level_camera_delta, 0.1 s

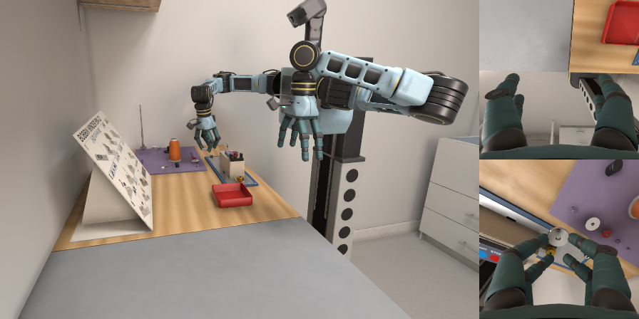R -125 310 1206, 10 99 12, -76 0 65, 26, tips 18 -22 131, 19 20 131, -19 14 130, -19 -16 130. L 153 187 725, 0 100 0, -31 0 95, 112, tips 19 66 131, 19 -66 131, -19 -66 131, -19 66 131. Base. Camera 406, 1 29 96, 100 -2 0

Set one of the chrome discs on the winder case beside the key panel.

R552456501501463499485t500506498i500491497m500498499r500502499 L500500500500500500500 B500500500
